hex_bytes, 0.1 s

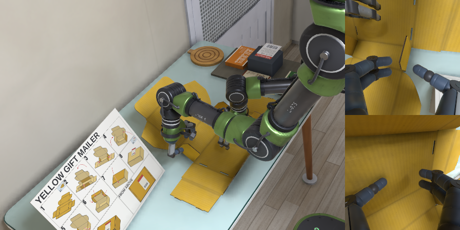R 55 1084 1065, -33 87 -35, -49 -48 -72, 60, tips 0 -38 137, 12 38 139, -12 38 139. L -99 1017 1017, 25 92 29, -56 38 -74, 36, tips 0 27 129, 12 -26 130, -12 -26 130. Base. Camera 1114, -9 65 76, 99 14 0

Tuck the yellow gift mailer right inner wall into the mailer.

8008008008008008005858008008008008008008008008007E680188D78F82C7C8CB68007EE7FF8008187FF8008187FF800800800
